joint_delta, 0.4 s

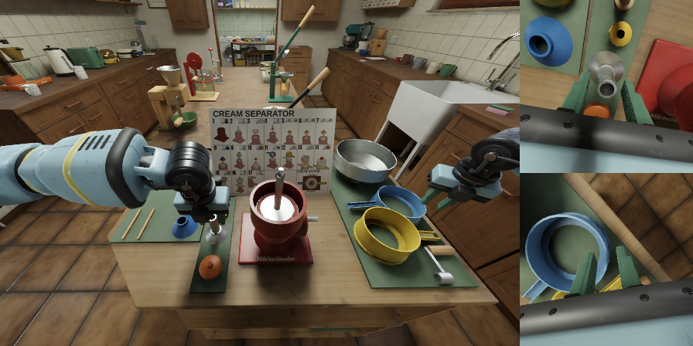R joints 129 73 -105 94 -96 78 52, 523 -503 891, 15 -10 -98, -50 -86 1, 28. L joints 124 35 -99 115 -96 82 81, 470 127 883, 13 1 -99, 1 -100 -1, 44. Torso joints 379. Base. Head 0 42. Camera 208 0 1288, 74 0 -67, 0 -100 0

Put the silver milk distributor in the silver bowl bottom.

L500500500500499499500495 B500500500
